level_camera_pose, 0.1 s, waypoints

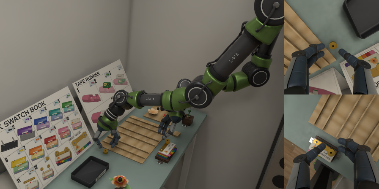R 172 765 1098, -40 91 -12, -14 7 99, 31, tips 0 -24 145, 12 24 147, -12 23 147. L -88 807 1040, 0 100 0, -93 0 -36, 36, tips 0 27 146, 12 -25 146, -12 -26 147. Base. Camera 1675, 4 46 89, 100 -9 0
R543691524460591488486507599031t500500500i500500500m500500500 L478702510500600500407500464036t500500500i500500500m500500500 B500500500

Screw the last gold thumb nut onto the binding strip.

R543691524460591487485508599031t500501499m500499500 L477702510500600500400500496036t500500499m500500499 B500500501
